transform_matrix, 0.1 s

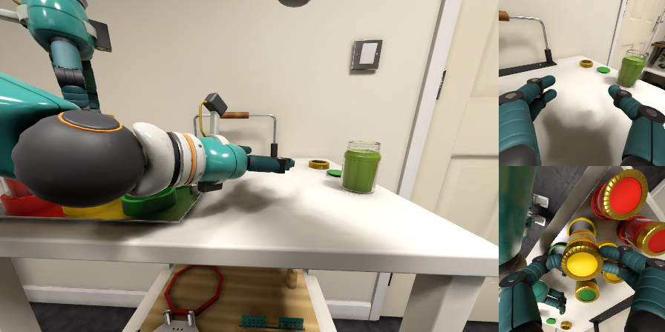R 485 114 926, 0 -1 -100, 92 38 0, 48, tips 0 -33 134, 12 30 132, -12 33 131. L 460 -151 862, 51 -85 -15, -86 -51 -1, 79, tips 0 49 145, 12 -47 146, -12 -47 146. Base. Camera 180 -30 927, 92 -31 -25, -32 -95 0
right matrix: -0.385 0.923 0.002 0.485 0.923 0.385 -0.008 0.114 -0.008 -0.001 -1.000 0.926; gripper: 0.048; thumb: 0.000 -0.033 0.134; index: 0.012 0.030 0.132; middle: -0.012 0.033 0.131
left matrix: 0.072 -0.859 0.506 0.460 -0.136 -0.511 -0.848 -0.151 0.988 -0.008 -0.154 0.862; gripper: 0.079; thumb: 0.000 0.049 0.145; index: 0.012 -0.047 0.146; middle: -0.012 -0.047 0.146
base: 0.000 0.000 0.000

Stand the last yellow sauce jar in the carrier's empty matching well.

right matrix: -0.384 0.923 0.002 0.480 0.923 0.384 -0.016 0.124 -0.016 -0.004 -1.000 0.920; gripper: 0.033; thumb: 0.000 -0.006 0.122; index: 0.012 0.012 0.125; middle: -0.012 0.011 0.123
left matrix: 0.072 -0.859 0.506 0.459 -0.136 -0.511 -0.849 -0.151 0.988 -0.008 -0.153 0.863
